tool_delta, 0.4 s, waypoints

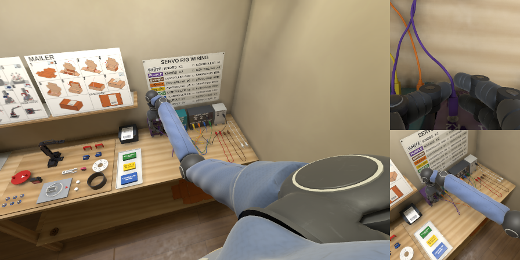R -250 842 847, -1 100 0, -97 0 -25, 5, tips 0 -16 177, 15 8 179, -15 15 178. Base. Head -34 45. Camera 944, 0 71 70, 100 0 0

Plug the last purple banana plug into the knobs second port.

R500500500500500500495t500527487i500479489m500478491 E501500
